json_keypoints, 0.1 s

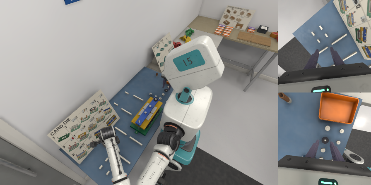R 274 -356 930, 0 1 -100, -100 0 0, 48. L 311 385 1002, 0 0 -100, 87 -50 0, 50. Base. Camera 39 569 1896, 33 -57 -75, -86 -51 2
{"right": {"points": [274.0, -357.3, 1050.4, 307.6, -356.3, 930.3, 239.7, -356.2, 930.5]}, "left": {"points": [311.1, 384.4, 1121.7, 341.9, 367.2, 1001.7, 281.0, 402.4, 1001.6]}, "base": [0.0, 0.0, 0.000]}

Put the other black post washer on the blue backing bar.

{"right": {"points": [272.9, -358.4, 1047.3, 306.4, -358.3, 927.2, 238.6, -358.1, 927.4]}, "left": {"points": [311.6, 384.3, 1121.7, 342.3, 367.2, 1001.7, 281.4, 402.4, 1001.7]}}
